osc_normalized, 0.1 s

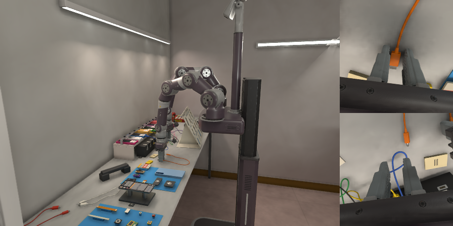R 397 -75 903, 0 0 -100, 27 96 0, 25. L 400 58 812, 0 0 -100, 0 100 0, 25. Base. Camera -40 1366 1408, 27 -94 -20, -96 -27 -1

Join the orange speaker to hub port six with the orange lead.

[0.000, 0.000, 0.000, 0.000, 0.000, 0.000, 0.47, 0.000, 0.000, 0.000, 0.000, 0.000, 0.000, 1.00, 0.000, 0.000, 0.000]
